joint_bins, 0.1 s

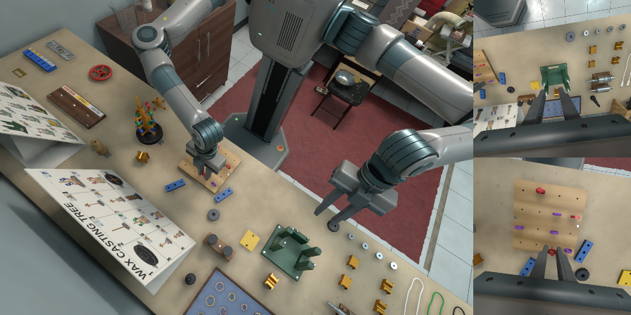R joints 80 5 -92 79 -102 85 -105, 642 74 904, 4 0 -100, 1 100 0, 21. L joints 108 70 -96 108 -91 86 -142, 606 455 1120, 26 0 -97, 0 100 0, 35. Torso joints 759. Base. Camera 906 287 1696, -44 -18 -88, -58 81 12

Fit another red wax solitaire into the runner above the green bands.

131 135 131 137 130 132 146 0 128 128 128 128 128 128 128 69 128 128 128 128
